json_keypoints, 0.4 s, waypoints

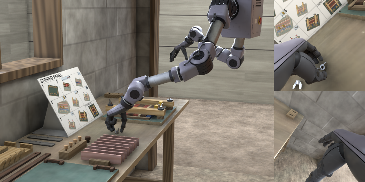R 480 -339 237, 0 0 -100, 100 0 0, 96, tips 15 -12 123, 26 105 124, 5 106 125, -16 106 122, -40 102 103. L 402 621 24, 0 0 -100, -100 -3 0, 31, tips 15 -24 124, 22 -69 126, 5 -70 126, -11 -40 66, -27 -38 60. Base. Camera -558 2257 597, 45 -87 -20, -89 -46 1
{"right": {"points": [479.7, -339.3, 356.8, 421.7, -339.3, 236.8, 537.7, -339.3, 236.9], "thumb": [15.0, -12.1, 123.1], "index": [25.9, 105.5, 124.4], "middle": [5.0, 106.3, 125.3], "ring": [-16.1, 106.2, 121.7], "little": [-39.7, 102.0, 103.2]}, "left": {"points": [402.5, 621.5, 143.6, 376.8, 620.6, 23.7, 427.5, 622.3, 23.5], "thumb": [15.2, -24.0, 124.4], "index": [22.5, -69.4, 125.6], "middle": [5.0, -70.0, 125.7], "ring": [-11.3, -40.2, 65.8], "little": [-27.0, -37.5, 59.7]}, "base": [0.0, 0.0, 0.000]}

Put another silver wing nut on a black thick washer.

{"right": {"points": [479.7, -339.4, 356.8, 421.7, -339.4, 236.8, 537.7, -339.4, 236.8], "thumb": [15.0, -12.0, 123.1], "index": [25.9, 105.4, 124.4], "ring": [-16.1, 106.2, 121.8]}, "left": {"points": [403.2, 621.8, 134.5, 377.5, 621.1, 14.5, 428.3, 622.4, 14.4], "thumb": [14.7, -24.2, 124.3], "index": [22.1, -69.3, 125.7], "middle": [5.0, -69.9, 125.7], "ring": [-11.5, -40.2, 65.9], "little": [-27.3, -37.6, 59.2]}, "base": [-0.1, 0.0, 0.000]}
